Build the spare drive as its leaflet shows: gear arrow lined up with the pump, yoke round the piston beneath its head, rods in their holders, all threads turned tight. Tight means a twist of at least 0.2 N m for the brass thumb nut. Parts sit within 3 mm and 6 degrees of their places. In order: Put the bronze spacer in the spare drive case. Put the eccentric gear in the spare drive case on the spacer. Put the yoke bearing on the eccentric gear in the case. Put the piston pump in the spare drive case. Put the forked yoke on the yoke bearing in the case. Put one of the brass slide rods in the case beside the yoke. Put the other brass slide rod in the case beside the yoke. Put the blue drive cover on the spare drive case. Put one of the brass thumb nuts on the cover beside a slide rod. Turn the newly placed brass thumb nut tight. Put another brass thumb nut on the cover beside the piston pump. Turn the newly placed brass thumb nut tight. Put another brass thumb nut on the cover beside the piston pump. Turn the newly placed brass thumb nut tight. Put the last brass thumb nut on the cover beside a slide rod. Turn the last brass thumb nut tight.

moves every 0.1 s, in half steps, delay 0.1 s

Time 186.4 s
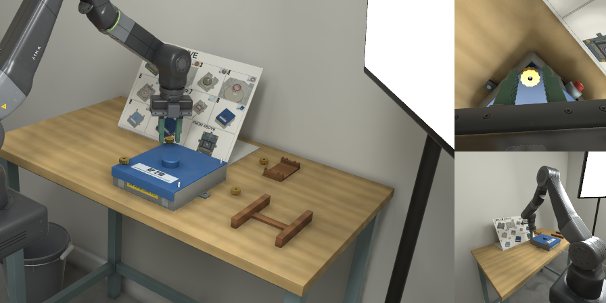C524 R472661628501600499589500545035e412541591

R498498499500390500500
R498498499500390500500
R498498499500390500500
R498498499500390500500
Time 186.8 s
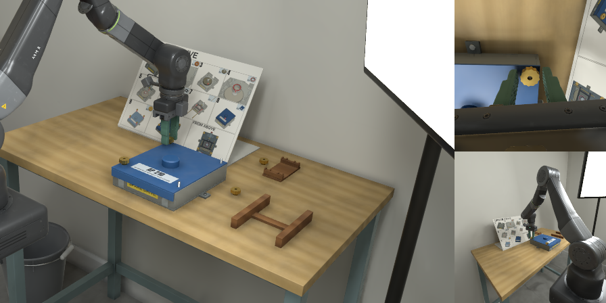C524 R472661628500600500526500597035e412541590

R498498499498390499500
R498500499498390499500
R497500500499390502500
R498498499499390502500
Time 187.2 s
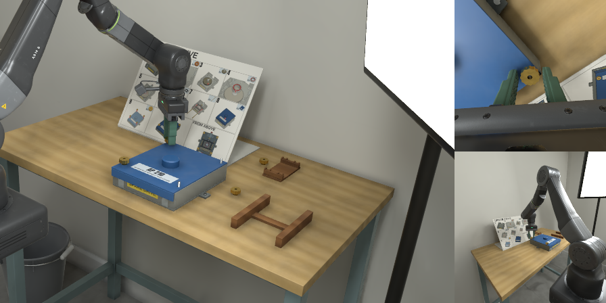C524 R472661628501600500446501584035e412541591

R498498499500390500500
R498498499500390500500
R498498499500390500500
R498498499500392500500
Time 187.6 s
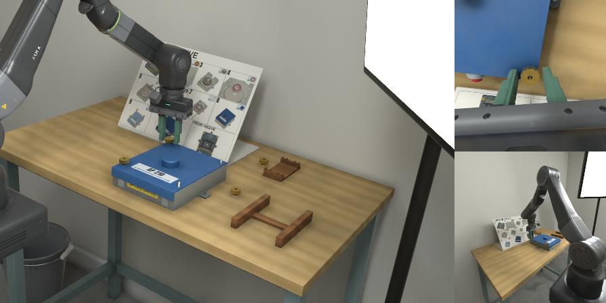C524 R472660628500600500401500516035e412541591

R498498499500392500500
R498498499498390499500
R498498499498390499500
R497498500500390500500
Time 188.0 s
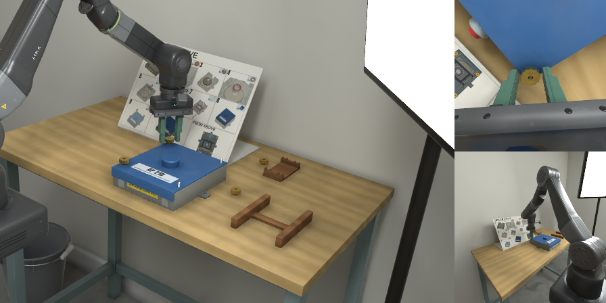C524 R472660628500600499422500438035e412541591

R497498500500390500500
R498498499500390500500
R498498499500390500500
R498498499500390500500
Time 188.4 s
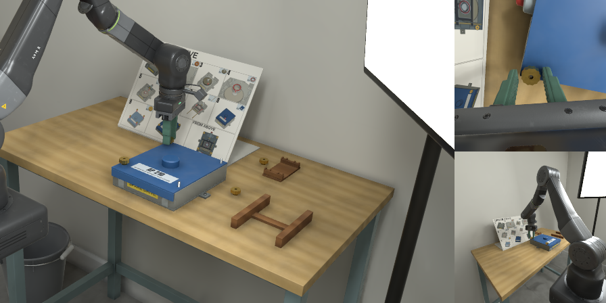C524 R472660628500600499494499400035e412541591

R498498499500408500500
R498500499500450500500
hold
hold
